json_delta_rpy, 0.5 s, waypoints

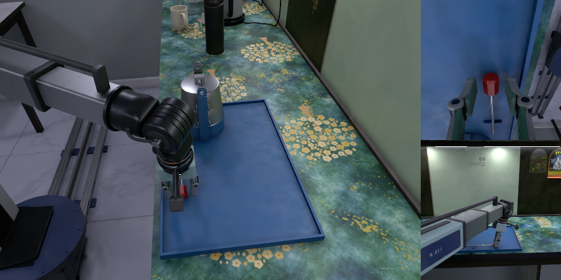R 688 -346 33, 0 21 -98, -100 -1 0, 39. Camera 726 -807 574, 5 75 -66, 99 -10 -4

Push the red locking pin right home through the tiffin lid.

{"arm": {"position": {"x": -0.4, "y": 1.8, "z": -8.0}}}
